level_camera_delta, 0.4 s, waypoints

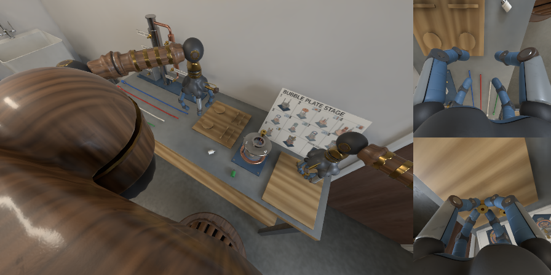R 507 729 285, 0 100 0, 36 0 93, 23, tips 0 -19 179, 21 0 179, 0 23 179, -21 0 178. L -51 562 594, 0 100 0, 21 0 -98, 84, tips 0 52 179, 52 0 179, 0 -52 179, -52 0 179. Camera 1610, 0 82 57, 100 0 0

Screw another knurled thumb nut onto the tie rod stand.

R486456505500449500485t500510495i485501492m500485492r514499493 L500500500500500500501t500500500i500500500m500499500r500500500
